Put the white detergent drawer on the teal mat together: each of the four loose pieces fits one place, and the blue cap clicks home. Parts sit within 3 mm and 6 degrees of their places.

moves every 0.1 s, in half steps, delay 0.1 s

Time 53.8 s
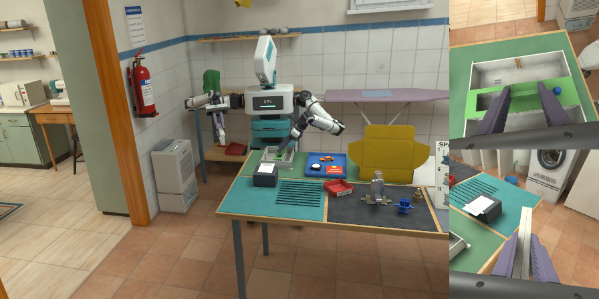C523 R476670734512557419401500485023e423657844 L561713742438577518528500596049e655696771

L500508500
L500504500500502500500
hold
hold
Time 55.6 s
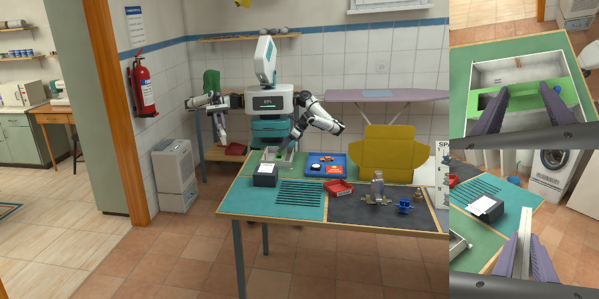C523 R478671733515557420402500481023e423657843 L562711742438576518529500596058e655696771

R581522456500466500500 L535436531
R598524464500460500500 L534440544
R611528474500456500500 L529452547
R616530483497454499500e522510437 L521464542
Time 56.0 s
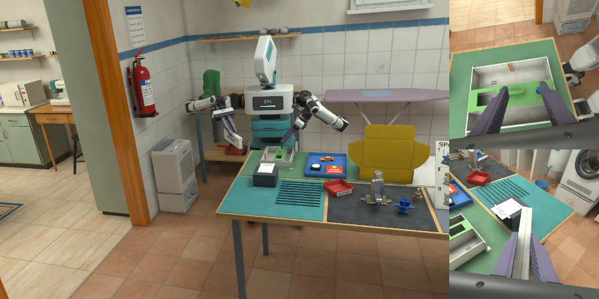C523 R497676724537558427411500455023e426659830 L569699749438577518528501596058e661690771

R617530485497454499500 L516474531
R614528482500454500500 L510486518
R612530478500454500500 L504496505
R611530474500454500500
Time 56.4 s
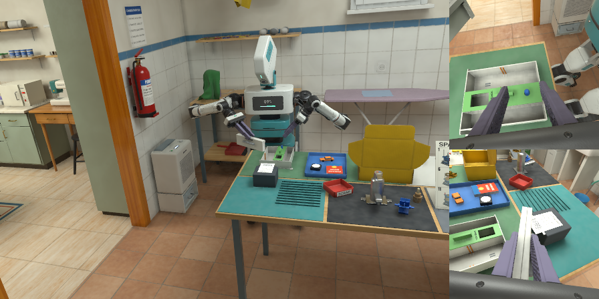C523 R523683720560558445432501427023e433662815 L572694754438577518528501596058e665688773

R607530473500454500500
R601528473498456501500
R589528477497462499500
R566534484497472499500
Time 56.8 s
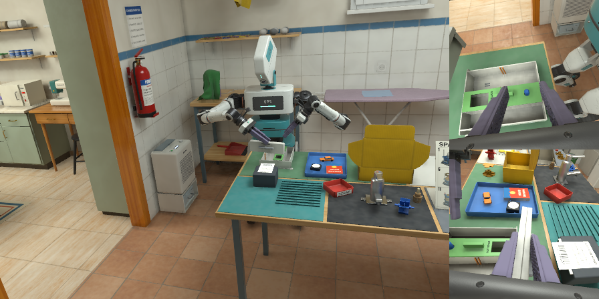C523 R546690715575558468461501408023e449668796 L572694754438577518529500596058e664688773

R541544490498482501500
R517542495
R504536499500498500500
R497520499
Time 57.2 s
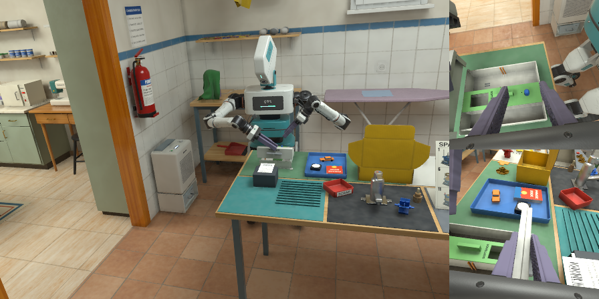C523 R554698713579557477472500404023e459674789 L572694754438576518529500596058e664688773

hold
R500500500
hold
hold
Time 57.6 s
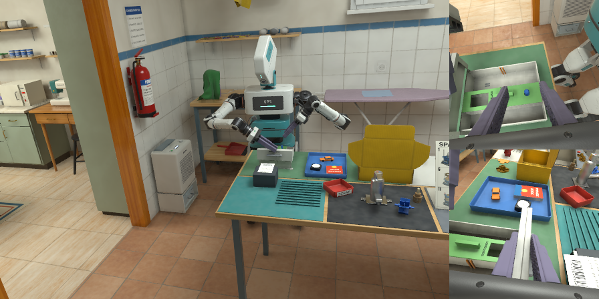C523 R554700713579557477472501404023e459675789 L572694754438576518529500596058e664688773

hold
R500500500499500498500
R500504500
R500506500
R500506500
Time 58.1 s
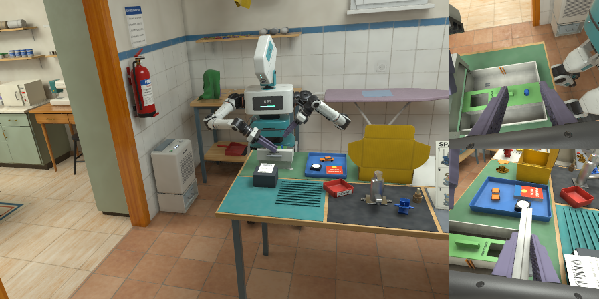C523 R554701713579557477472501404023e459676790 L572694754438576518529500596058e664688773

R500508500
R500510500
R500510500
R500510500
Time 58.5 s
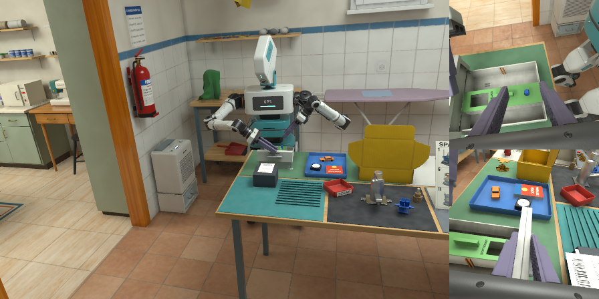C523 R554703713579557477472501404023e459677790 L572694754438576518529500596058e664688773

R500512500
R500512500
R500510500
R500510500
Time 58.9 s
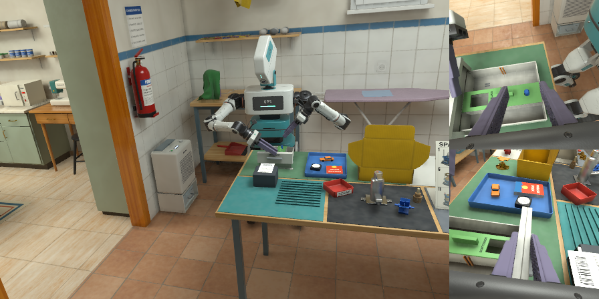C523 R554705713579557477472501404023e459678790 L572694754438576518529500596058e664688773

R500510500
R500512500
R500512500
R500512500
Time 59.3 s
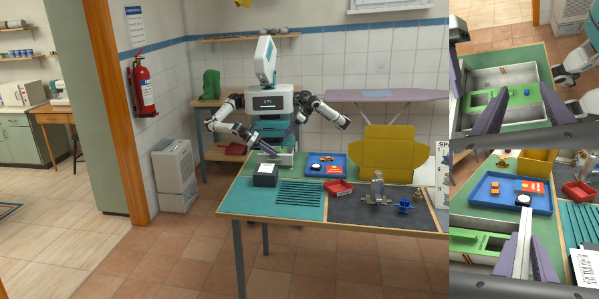C523 R554708713579557477472501404023e459679790 L572694754438576518529500596058e664688773

R500510500
R500510500
R500510500
R500510500
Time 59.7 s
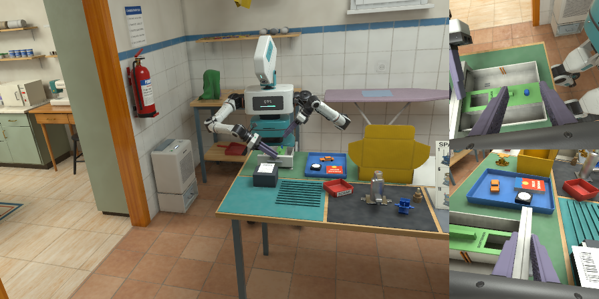C523 R554710713579557477472501404023e460680791 L572694754438576518529500596058e664688773

R500512500
R500512500
R500510500
R500510500
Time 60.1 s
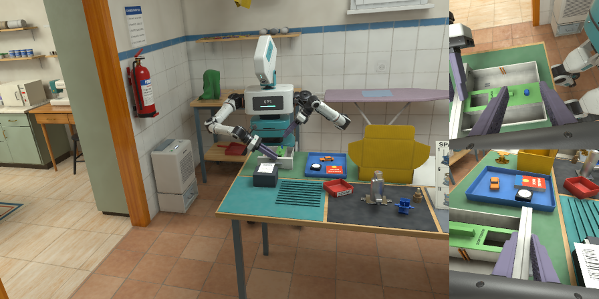C523 R554713713579557477472501404023e460682791 L572694754438576518529500596058e664688773

hold
hold
R500500500
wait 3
R500500500500500500519 L500500500500500500484
hold
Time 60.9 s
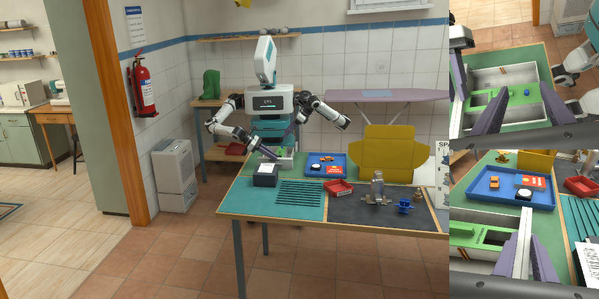C523 R554714713579557477472500404023e460682791 L572694754438576518529500596058e664688773

hold
hold
hold
hold
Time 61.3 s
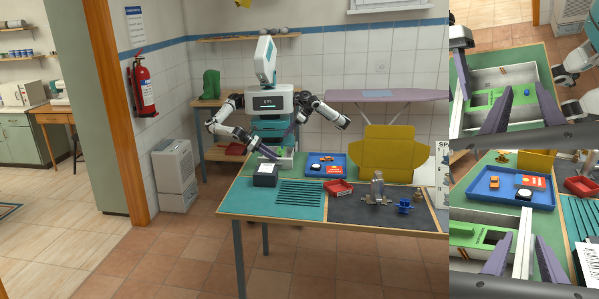C523 R554714713579557477472500404042e460682791 L572694754438576518529500596042e664688773

hold
R492488502 L515500495498500494500
R481468506 L543504489496502487500
R459454515500514500500 L571506480492502480500
R436452524500532500500 L594506473488502474500e543446518
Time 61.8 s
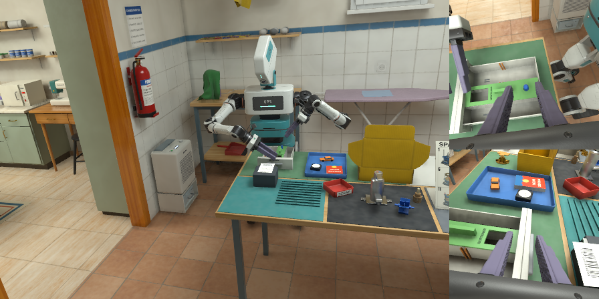C523 R552710713579557477472500404042e458681791 L576694753442580518529500596042e666686773

R422458531500546500500 L606506471486504469500e556424527
R416468532501556502500 L612506470487504466500e551426530
R412474534502562499500e431470580 L618504468487504466500e539438530
R406474535502566499500e448494575 L622502467485504465500e533446532
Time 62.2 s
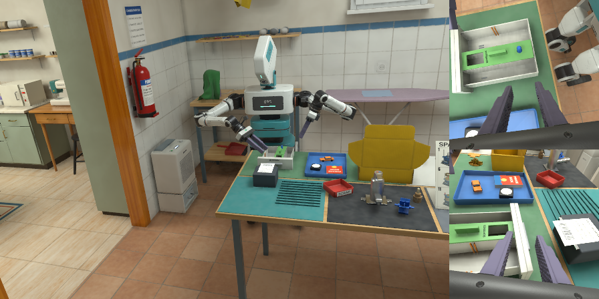C523 R536702719566558452442499418042e440673806 L598696747461591511532502595042e676672779

R404476536502566499500 L623502466484504463500e525458528
R409474537500564500500 L625500465486504462500e523464526
R418478540500558500500 L625502464486502462500
R431482542500548500500 L625502464484502463500
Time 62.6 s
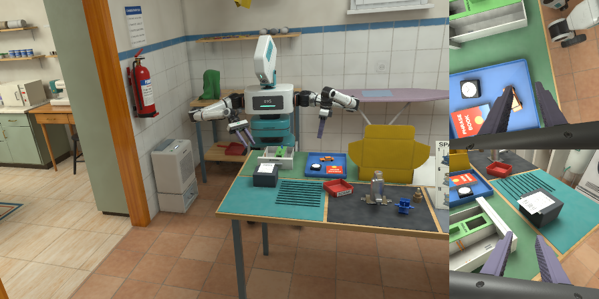C523 R515696727537557427411500455042e431671820 L625696740487599501536503593042e682663786

R447486539502536499500 L625502464484504463500
R464492532503526501500 L625504464484504463500
R477496522501518502500 L625508464484504463500
R490498509 L625510464484504463500
